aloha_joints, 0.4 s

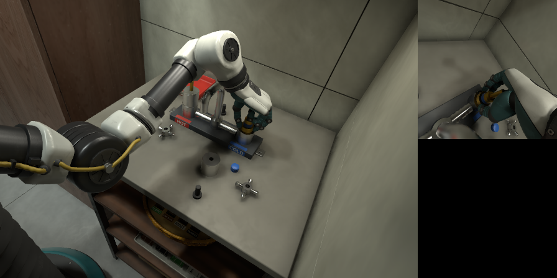R joints 43 17 67 -17 -88 53, 585 -462 77, 0 0 -100, 43 -90 0, 25, tips 16 27 124, 24 67 125, 6 67 125, -10 40 59, -21 40 54. Torso joints 353. Base. Camera 73 -540 500, 68 23 -70, 43 -90 11
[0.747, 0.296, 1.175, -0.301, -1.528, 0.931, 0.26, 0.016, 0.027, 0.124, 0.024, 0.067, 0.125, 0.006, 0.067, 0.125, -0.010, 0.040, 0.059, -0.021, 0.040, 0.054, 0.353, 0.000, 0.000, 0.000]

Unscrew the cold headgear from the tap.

[0.620, 0.491, 1.385, 0.291, -1.365, 0.230, 0.11, 0.018, 0.053, 0.115, 0.022, 0.053, 0.121, 0.006, 0.054, 0.120, -0.011, 0.042, 0.056, -0.021, 0.042, 0.051, 0.353, 0.000, 0.000, 0.000]
